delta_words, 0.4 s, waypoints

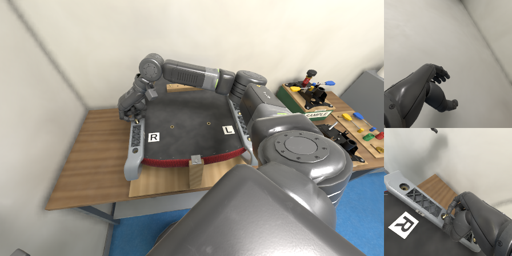R -217 431 397, 0 100 0, -96 0 -27, 0, tips 18 35 106, 19 55 108, 7 45 64, -10 42 57, -22 41 52. L -512 357 66, -59 29 75, 37 93 -6, 60, tips 15 -9 124, 21 -84 125, 4 -84 125, -13 -85 121, -28 -87 109. Base. Head -43 50. Camera 709, 0 77 64, 100 0 0

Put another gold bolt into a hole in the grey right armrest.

R down 9 away 1 close 1t501504499i501496498m500500500r500500500l500500500 L right 0 tipaway 0 close 1t501499500i500500500m500499499 B500500500
